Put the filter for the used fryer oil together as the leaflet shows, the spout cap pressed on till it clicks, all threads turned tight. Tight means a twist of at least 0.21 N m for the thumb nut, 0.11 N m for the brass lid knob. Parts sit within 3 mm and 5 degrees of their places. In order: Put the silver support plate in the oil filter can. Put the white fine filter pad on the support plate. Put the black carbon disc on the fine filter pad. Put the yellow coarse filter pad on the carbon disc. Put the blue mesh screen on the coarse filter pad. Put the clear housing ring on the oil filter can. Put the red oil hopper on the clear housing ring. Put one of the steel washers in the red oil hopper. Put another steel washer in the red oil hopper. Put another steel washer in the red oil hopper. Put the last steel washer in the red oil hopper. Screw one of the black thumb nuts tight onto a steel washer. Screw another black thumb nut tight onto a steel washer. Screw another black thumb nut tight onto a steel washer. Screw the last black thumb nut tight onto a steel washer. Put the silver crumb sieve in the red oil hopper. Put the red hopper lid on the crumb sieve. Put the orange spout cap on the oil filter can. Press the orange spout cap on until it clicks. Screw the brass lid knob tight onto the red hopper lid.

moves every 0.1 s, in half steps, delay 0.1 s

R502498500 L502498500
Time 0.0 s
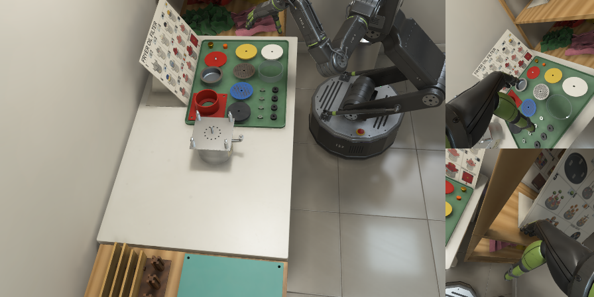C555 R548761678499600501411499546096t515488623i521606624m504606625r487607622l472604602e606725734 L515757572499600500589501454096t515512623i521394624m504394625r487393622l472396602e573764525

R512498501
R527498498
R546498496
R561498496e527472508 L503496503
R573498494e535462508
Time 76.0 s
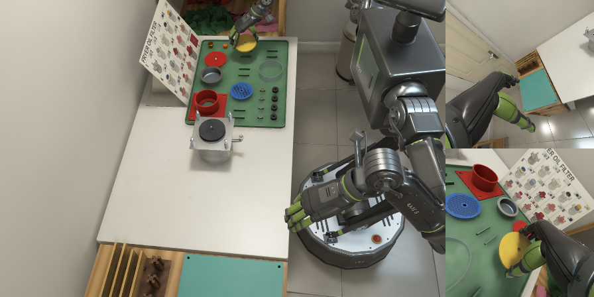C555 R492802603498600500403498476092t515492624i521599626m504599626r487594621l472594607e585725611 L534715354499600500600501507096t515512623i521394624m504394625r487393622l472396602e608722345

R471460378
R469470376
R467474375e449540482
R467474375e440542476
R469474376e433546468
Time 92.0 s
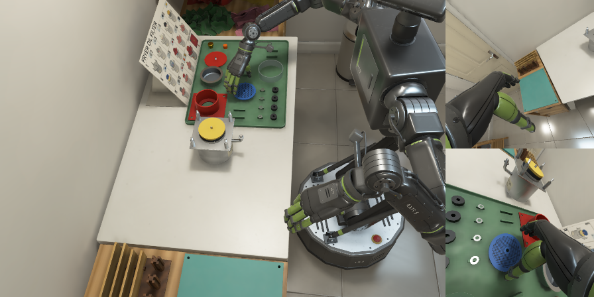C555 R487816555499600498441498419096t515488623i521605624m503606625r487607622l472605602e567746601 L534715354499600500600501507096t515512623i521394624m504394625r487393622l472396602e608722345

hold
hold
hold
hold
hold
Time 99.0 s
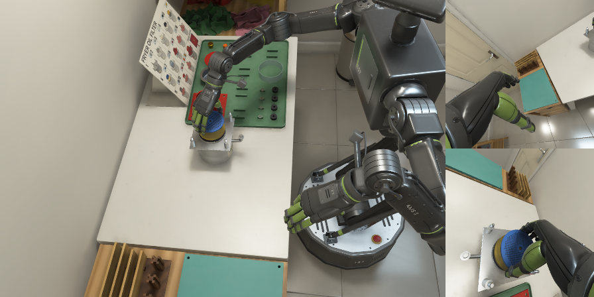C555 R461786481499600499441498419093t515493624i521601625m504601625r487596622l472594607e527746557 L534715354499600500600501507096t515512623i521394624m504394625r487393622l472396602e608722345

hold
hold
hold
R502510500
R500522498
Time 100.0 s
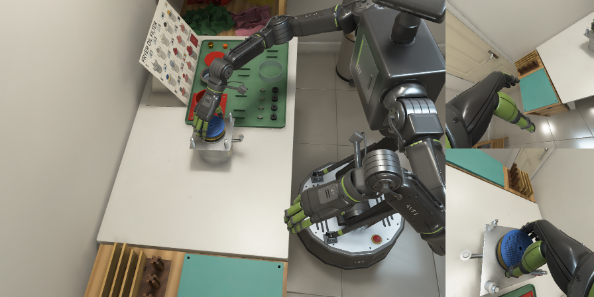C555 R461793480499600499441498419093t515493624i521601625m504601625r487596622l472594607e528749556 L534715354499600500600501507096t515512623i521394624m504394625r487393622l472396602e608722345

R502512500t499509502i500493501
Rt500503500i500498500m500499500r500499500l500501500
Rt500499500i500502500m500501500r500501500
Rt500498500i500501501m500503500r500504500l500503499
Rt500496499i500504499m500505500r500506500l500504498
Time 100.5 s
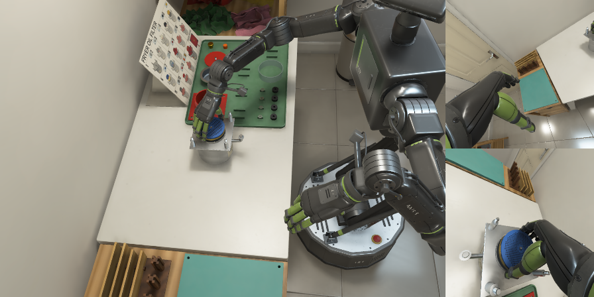C555 R461795480499600499441498420096t515490623i521602625m504602625r487597621l472595607e528750555 L534715354499600500600501507096t515512623i521394624m504394625r487393622l472396602e608722345

Rt500496499i500504499r500507500l500509495
Ri500504499r500506500l500507496
Rt500499500r500505500
Rt500501500i500501499l499505497
hold
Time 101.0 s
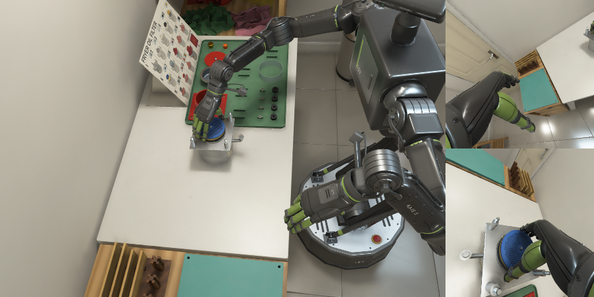C555 R461795480499600499441498419096t515486622i521606624m504606625r487607622l473600605e528750555 L534715354499600500600501507096t515512623i521394624m504394625r487393622l472396602e608722345

hold
hold
Rt500501501
Ri500503499
Rt500502501i499504499
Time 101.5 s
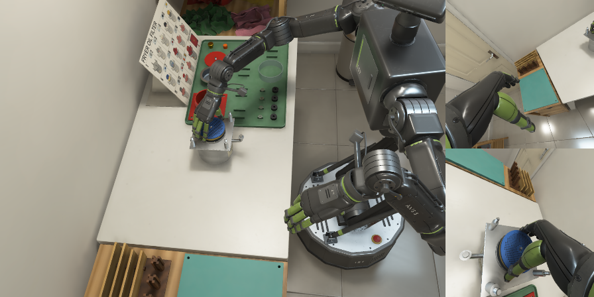C555 R461795480499600499441498419096t515487623i521603625m504606625r487607621l473601604e528750555 L534715354499600500600501507096t515512623i521394624m504394625r487393622l472396602e608722345

R501496502
R501484502i500502499
R501468502t500499500i501500500e493480504
R501454502
R501448502
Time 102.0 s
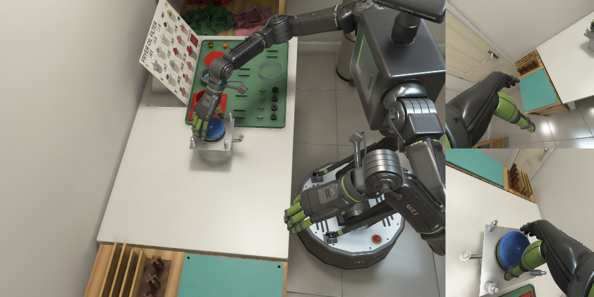C555 R461790480499600499441498419096t515488623i521607624m504606625r487607622l473601604e528748556 L534715354499600500600501507096t515512623i521394624m504394625r487393622l472396602e608722345

R501464502i500499500
hold
hold
R501498502
hold
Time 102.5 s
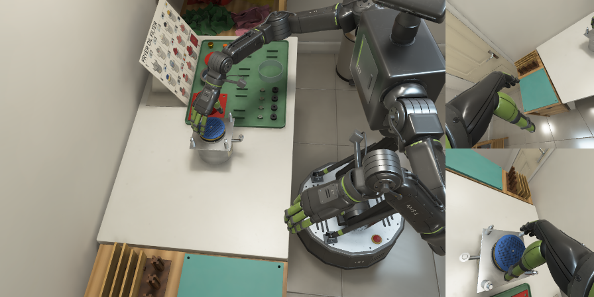C555 R461785480499600499441498419096t515488623i521606624m504606625r487607622l473601604e527745557 L534715354499600500600501507096t515512623i521394624m504394625r487393622l472396602e608722345

hold
Rt500499500i500502500
Rt500494497i500508496m500505498r500501499l499504498
Rt499486493i500516491m500511494r500508495l499508495
Rt501480487i500523485m500520487r501513492l499511492
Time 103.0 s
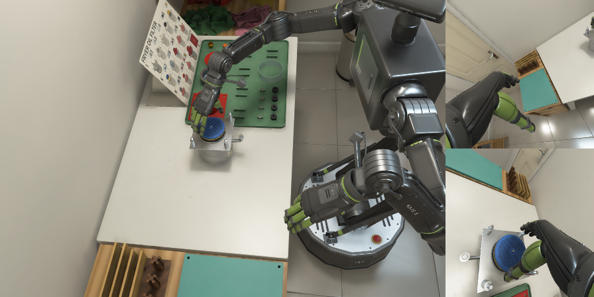C555 R461785480499600499441498419096t515485622i522610622m504609624r487608621l472603603e527745557 L534715354499600500600501507096t515512623i521394624m504394625r487393622l472396602e608722345

Rt502482486i499513489m500519486r501520486l498517486
Rt497489491i500508492l498517484
Rt499496496i500503496m500506495l498513487
Rt499499498r500504496
Rl499503496
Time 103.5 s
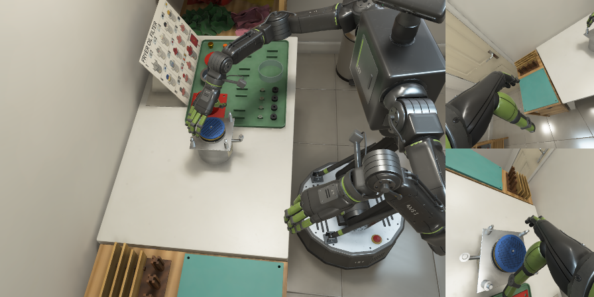C555 R461785480499600499441498419096t514464608i521629608m504630609r488629606l470623586e527745557 L534715354499600500600501507096t515512623i521394624m504394625r487393622l472396602e608722345

R506498510t500507506i500488510m500488510r500488509l502490510
R515500522500502500500t500512510r500488510
R525502541500504500500t500512509i500488509m500488509r500489509l501495505
R534504557500504500500t500507505i500498501m500499500l500499501
R544506574500506500500t500498498i500497501m500499500
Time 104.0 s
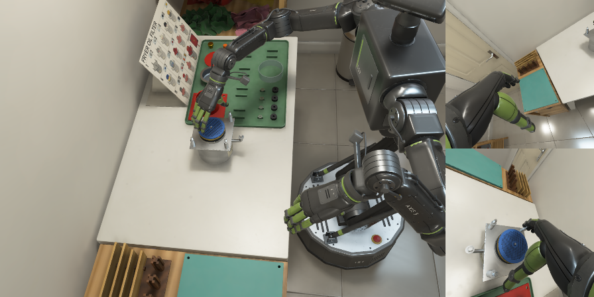C555 R465785486498600499439498421096t515475616i521617617m504618619r488618615l472613596e529746562 L534715354499600500600501507096t515512623i521394624m504394625r487393622l472396602e608722345

R553510588499508498500t500494496i500499501m500499501
R559512598499508498500t500498498
R562512603500510498500t500502501
R564512605500510498500t500504502e578482588
R565512608500510498500t500503503i500499500e585470585
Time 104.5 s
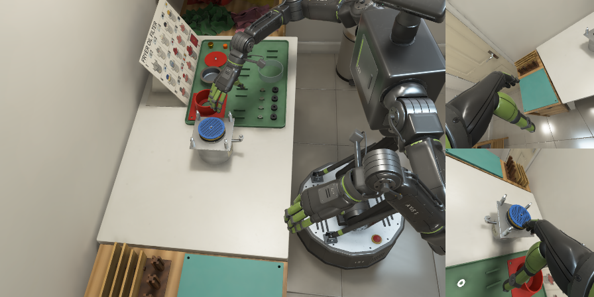C555 R480789511499600499433498426096t515474615i521616618m504617620r488617616l472614595e544747585 L534715354499600500600501507096t515512623i521394624m504394625r487393622l472396602e608722345

R565512608502510499500t500503501i500497501m500498500
R564512605500508498500t501501501i500500499m500500499
R562514605500508500500t500501500i500501499
R563514607500510500500
R564512605500510498500i500501500
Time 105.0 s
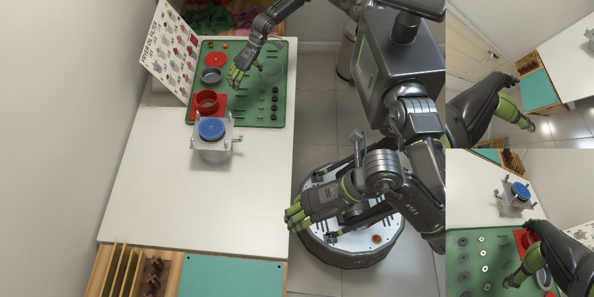C555 R497793541499600499427498432096t515478617i521616618m504617619r488617616l472614595e569736605 L534715354499600500600501507096t515512623i521394624m504394625r487393622l472396602e608722345

R564512605500510498500
R564516605500510498500
R562522605500510498500
R556534595500508498500
R547548581500508500500
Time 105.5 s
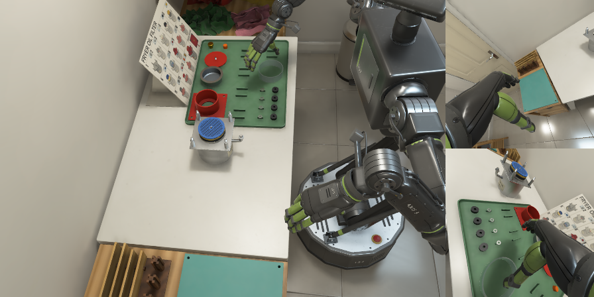C555 R514798569500600499420499439096t515478617i521616618m504617619r488617616l472614595e591715612 L534715354499600500600501507096t515512623i521394624m504394625r487393622l472396602e608722345

R534556559502508500500
R519556533502506499500
R509542514
R503522505
R500508500500500500500
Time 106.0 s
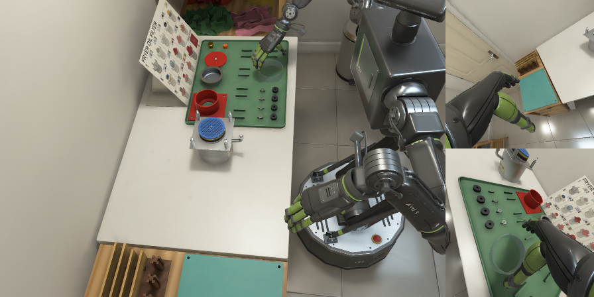C555 R520811580500600500417500444096t515478617i521616618m504617619r488617616l472614595e593713613 L534715354499600500600501507096t515512623i521394624m504394625r487393622l472396602e608722345

R500502498
hold
R502500500
hold
hold
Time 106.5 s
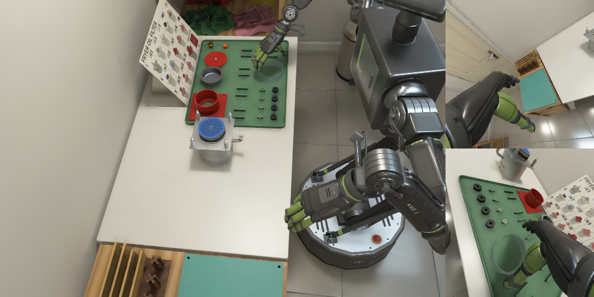C555 R521812580500600500417500444096t515478617i521616618m504617619r488617616l472614595e593714613 L534715354499600500600501507096t515512623i521394624m504394625r487393622l472396602e608722345

hold
hold
hold
R499500498
hold
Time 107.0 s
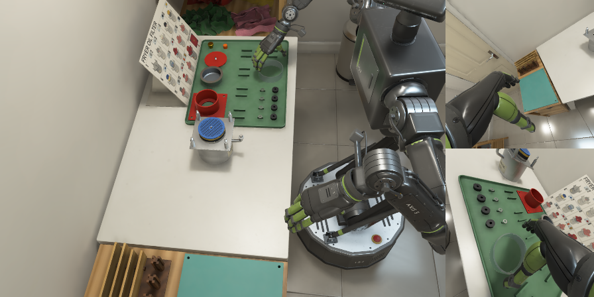C555 R520812580500600500417500444096t515478617i521616618m504617619r488617616l472614595e593714613 L534715354499600500600501507096t515512623i521394624m504394625r487393622l472396602e608722345

hold
R500498500
hold
hold
hold
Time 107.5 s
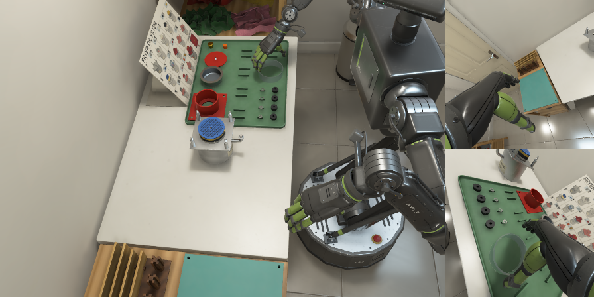C555 R520812580500600500417500444096t515478617i521616618m504617619r488617616l472614595e593714613 L534715354499600500600501507096t515512623i521394624m504394625r487393622l472396602e608722345

hold
hold
hold
R500514500
R502530500
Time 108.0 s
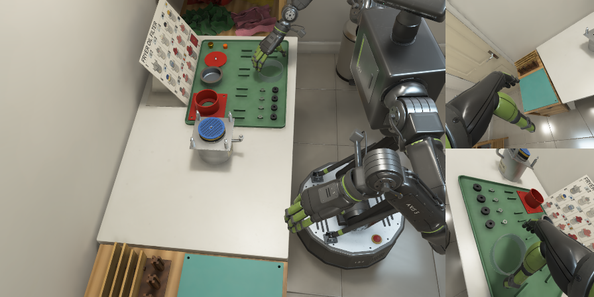C555 R520813580500600500417500444096t515478617i521616618m504617619r488617616l472614595e593714613 L534715354499600500600501507096t515512623i521394624m504394625r487393622l472396602e608722345

R502540500
R502542500500502500500
R500536500
R502526500
R502516500
